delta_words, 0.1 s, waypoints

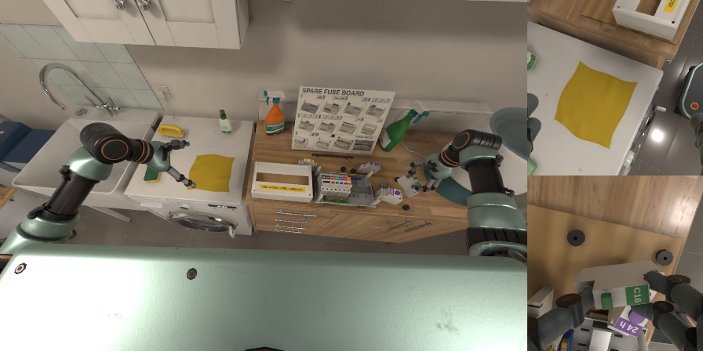R 608 631 328, 1 100 1, 17 1 -99, 34, tips 0 -24 145, 12 33 147, -12 21 146. L -260 503 326, 33 88 34, 29 25 -92, 126, tips 0 75 145, 12 -74 147, -12 -74 147. Base. Camera 760, 0 87 49, 100 0 0

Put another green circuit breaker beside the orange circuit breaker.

R left 34 up 39 away 2 ccw 25 close 12t500502500i500489498m500505501 L left 1 tipaway 0 B500500500
